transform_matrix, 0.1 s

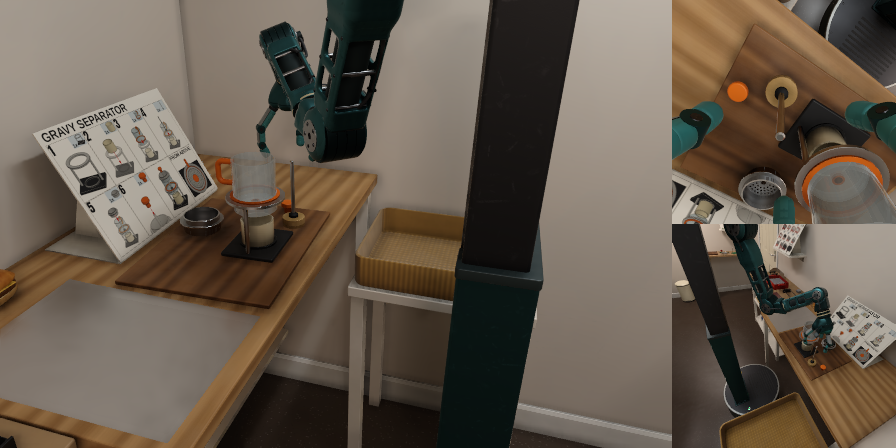R 328 -336 196, 0 0 -100, -7 100 0, 102, tips 0 -59 152, 51 30 153, -51 30 153. Base. Camera -90 771 589, 25 -86 -44, -96 -28 1
matrix: -0.997 -0.071 0.000 0.328 -0.071 0.997 0.004 -0.336 0.000 0.004 -1.000 0.196; gripper: 0.102; thumb: 0.000 -0.059 0.152; index: 0.051 0.030 0.153; middle: -0.051 0.030 0.153
base: 0.000 0.000 0.000

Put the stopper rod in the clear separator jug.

matrix: -0.998 -0.062 0.003 0.330 -0.062 0.998 -0.004 -0.336 -0.003 -0.004 -1.000 0.187; gripper: 0.098; thumb: 0.000 -0.055 0.152; index: 0.049 0.029 0.153; middle: -0.049 0.029 0.153
base: 0.000 0.000 0.001
